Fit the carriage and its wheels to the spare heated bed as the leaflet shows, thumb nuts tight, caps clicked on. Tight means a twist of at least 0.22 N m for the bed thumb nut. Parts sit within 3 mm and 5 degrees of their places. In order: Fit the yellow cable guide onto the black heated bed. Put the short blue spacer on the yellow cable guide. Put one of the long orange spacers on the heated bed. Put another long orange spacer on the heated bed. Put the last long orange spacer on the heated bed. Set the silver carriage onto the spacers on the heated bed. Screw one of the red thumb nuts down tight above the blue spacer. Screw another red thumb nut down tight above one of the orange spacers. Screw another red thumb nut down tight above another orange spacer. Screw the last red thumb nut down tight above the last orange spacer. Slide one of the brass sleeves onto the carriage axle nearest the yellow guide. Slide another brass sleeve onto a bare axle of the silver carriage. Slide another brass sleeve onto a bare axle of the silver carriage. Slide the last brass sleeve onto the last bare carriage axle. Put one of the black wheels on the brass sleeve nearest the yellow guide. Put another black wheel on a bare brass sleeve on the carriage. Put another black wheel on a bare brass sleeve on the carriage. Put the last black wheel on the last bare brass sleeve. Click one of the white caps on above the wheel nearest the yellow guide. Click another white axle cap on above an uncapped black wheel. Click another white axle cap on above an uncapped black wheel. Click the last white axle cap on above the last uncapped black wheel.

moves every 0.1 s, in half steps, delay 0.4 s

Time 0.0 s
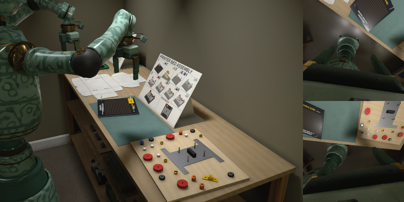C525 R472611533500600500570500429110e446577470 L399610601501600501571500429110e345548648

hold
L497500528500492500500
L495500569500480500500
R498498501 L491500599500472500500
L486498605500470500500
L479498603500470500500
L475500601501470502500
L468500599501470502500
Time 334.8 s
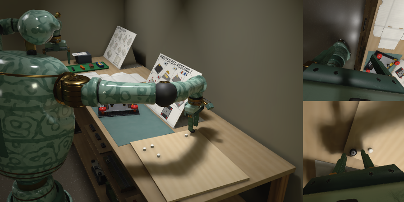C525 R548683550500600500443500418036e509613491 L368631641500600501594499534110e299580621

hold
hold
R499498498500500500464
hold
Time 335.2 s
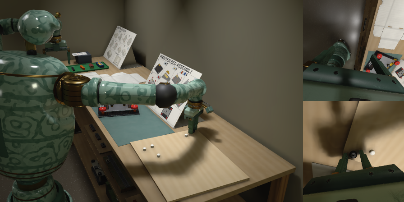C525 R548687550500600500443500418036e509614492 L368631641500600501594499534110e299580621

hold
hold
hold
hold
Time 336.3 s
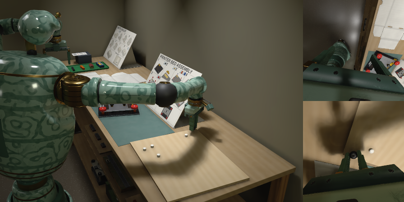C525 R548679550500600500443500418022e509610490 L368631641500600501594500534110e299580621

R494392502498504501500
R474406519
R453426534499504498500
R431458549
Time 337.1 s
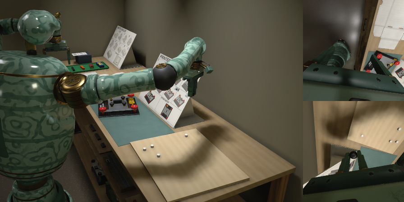C525 R541638555501600500439501421022e508594492 L368631641500600501594500534110e299579621

R411500565500504500500
R413500564
R413500564501502502500
R413498564501504502500
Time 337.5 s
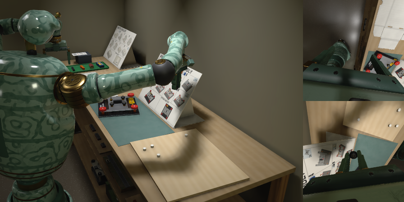C525 R525637567500600500438500422022e507594498 L368631641500600501594500534110e299580621

R411498565
R413500564501502502500
R413500564501502502500
R413500564500504500500
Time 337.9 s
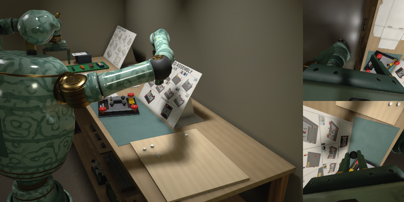C525 R504637583500600500436500423022e504593514 L368631641500600501594500534110e299579621

R413498564
R414498566503504500500
R414498566
R413500564500502500500
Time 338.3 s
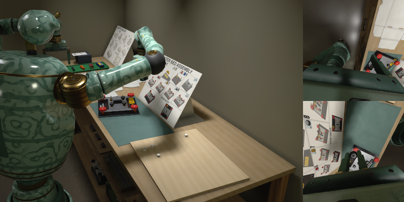C525 R485638598500600499434499425022e497592530 L368631641500600501594500534110e299579621

R413500564500502500500
R413500564503504500500
R414504563503504500500e420512561
R428528554
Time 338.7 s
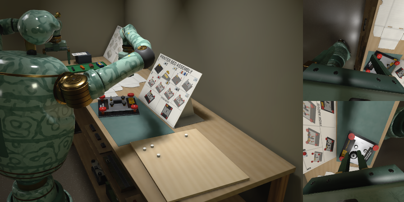C525 R466637612500600500432500427022e484592546 L368631641500600501594500534110e299579621

R445560543502502499500
R469586525502504499500
R492600509503504500500
R501602502
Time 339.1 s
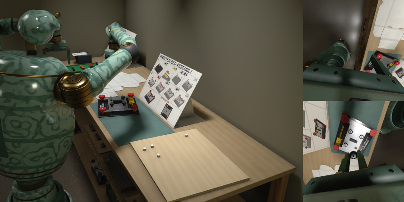C525 R447639626500600499430499428022e467594559 L368631641500600501594500534110e299580621

R503596500501502502500
R502576499500502500500
R500552497
R500526497
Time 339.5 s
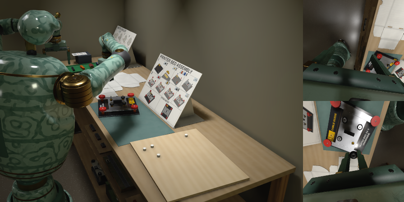C525 R441658630500600500429500430022e465606562 L368631641500600501594499534110e299580621

R502508499
hold
hold
hold
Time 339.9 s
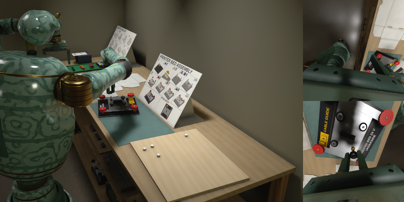C525 R442672630500600500428500430022e465614562 L368631641500600501594499534110e299580621

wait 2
R500504500
R500508500
R500510500
R500506500
R500508500
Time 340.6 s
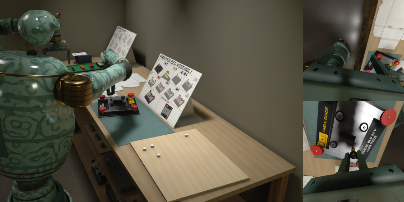C525 R442673630500600500428500430022e465614562 L368631641500600501594499534110e299580621

R500510500
R499508498
hold
hold
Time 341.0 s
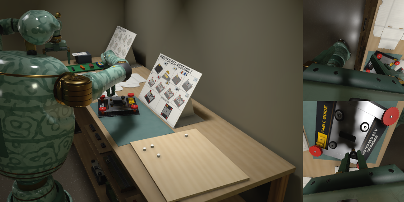C525 R442675631500600500428500430022e464615562 L368631641500600501594499534110e299580621

hold
R500508500
R500516500
R499516498
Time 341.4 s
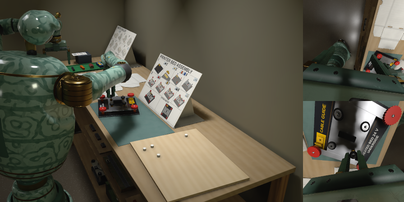C525 R442677631500600500428500430022e464616562 L368631641500600501594499534110e299580621

R499512498
hold
hold
hold
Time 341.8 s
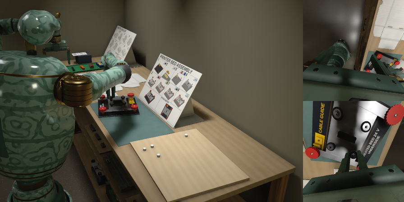C525 R442679631500600500428500431022e464617562 L368631641500600501594499534110e299580621

R500502500500502500513
hold
R500502500500500500500
hold
hold
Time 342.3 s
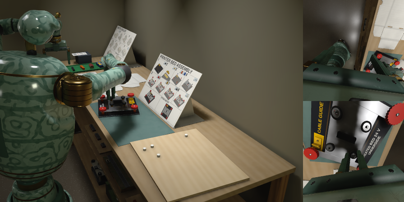C525 R442680631500600500428500431031e464618562 L368631641500600501594499534110e299580621

hold
R502474496
R509452492
R539456475e546482477
R570476453
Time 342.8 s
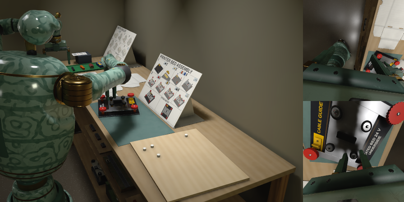C525 R442680631500600500428500431035e464618562 L368631641500600501594499534110e299580621

R588490440
R589496435
R583498431
R582500430
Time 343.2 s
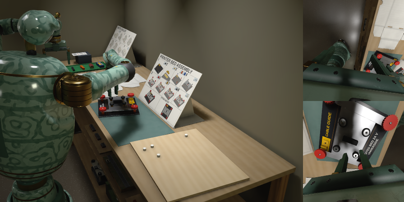C525 R450673626500600500428501431035e474614557 L368632641500600501594499534110e299580621

R581500425
R577500421
R571500416
R565500412
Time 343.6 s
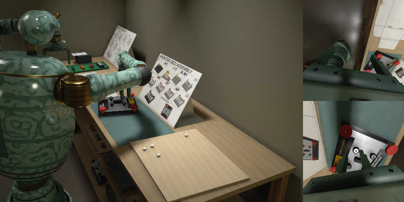C525 R468672612500600501428501431035e490613542 L368631641500600501594499534110e299580621

R561500411498502501500e540504407
R557500406
R552500403
R545500401499500498500
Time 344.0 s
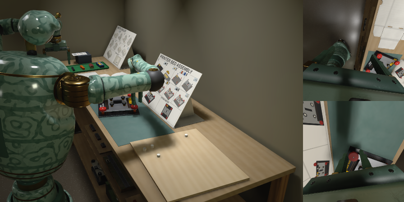C525 R484672594500600501428501431035e502612524 L368631641500600501594499534110e299580621

R540500397
R534500397
R527500395
R523500393498502501500
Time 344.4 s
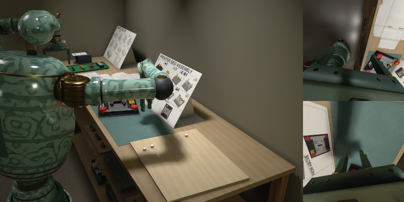C525 R495672574500600501427501431035e508613502 L368631641500600501594499534110e299580621

R516500391
R511502390
R505502390
R501500391
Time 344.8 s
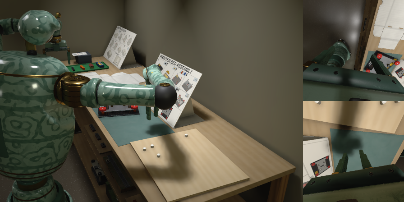C525 R501672551500600501427501432035e508612479 L368631641500600501594499534110e299580621

R496500392
R492502393
R487510399
R487520412e437494430
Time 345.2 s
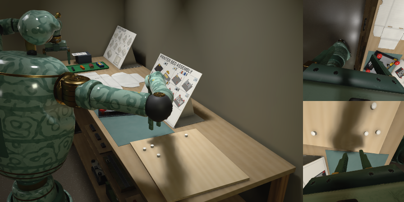C525 R503672528500600501427501432035e501611456 L368631641500600501594499534110e299580621

R491532442e457502455
R496538473
R498526491
hold
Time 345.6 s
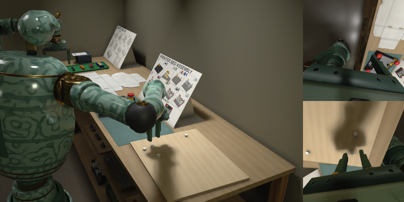C525 R500674507500600501427500432035e487609436 L368631641500600501594499534110e299580621

hold
R499498498
B500501500
B501509500
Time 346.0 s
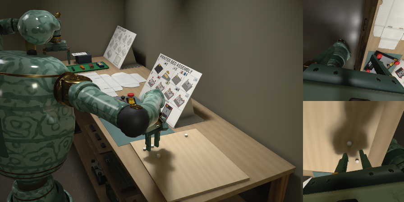C525 R500680503500600500427500432035e484610434 L368631641500600501594500534110e299580621

B502521501
B503528501
B503526501
B502514500
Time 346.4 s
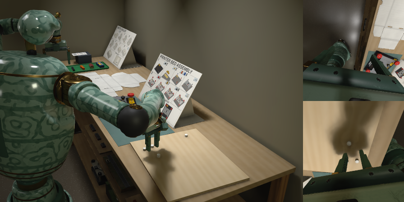C525 R499680504499600500427500432035e483610435 L368631641500600501594500534110e297580622

R505504496500502500500
hold
hold
hold
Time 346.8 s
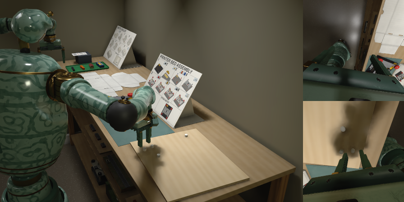C525 R490679511500600500427500432035e476610441 L358632648501600501594499534110e289580628

hold
hold
hold
hold
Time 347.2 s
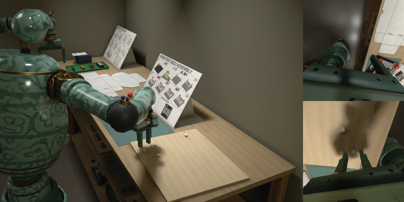C525 R491680511500600500426500433035e476610441 L359631648500600501594499534110e290580628

hold
hold
hold
R501510502500500500490
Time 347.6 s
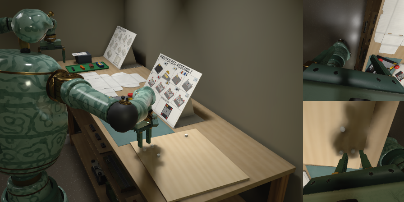C525 R491680510500600500426500433035e476610441 L359631648500600501594499534110e290580628

R501520502
R503524500
R502522499
R500518500
R498512501
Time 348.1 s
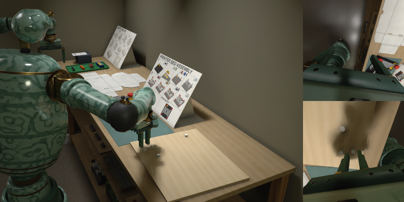C525 R491682511500600500426500432025e477610442 L359631648500600501594499534110e290580628

R500506500
hold
hold
R499500498500500500474
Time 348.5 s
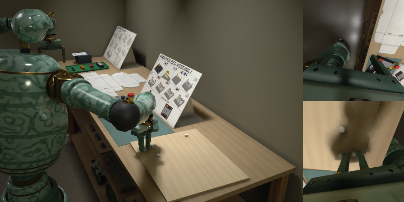C525 R491686511500600500426500433025e478610443 L359631648500600501594499534110e290580628

hold
hold
hold
hold
hold
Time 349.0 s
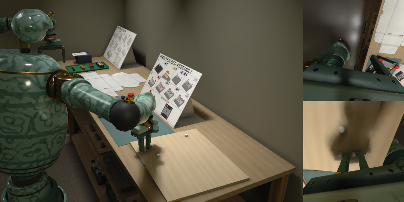C525 R491687511500600500426500433013e478610443 L359631648500600501594499534110e290580628

R500474500
R500448503
R503428516
R508422535e520504518
R512446565
R517476590
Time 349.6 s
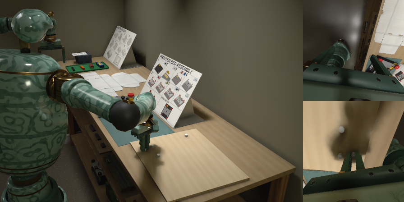C525 R492683511500600500426500433013e477609442 L359631648500600501594500534110e290580628

R516494604500498500500
R513498606
R507498606
R504498606
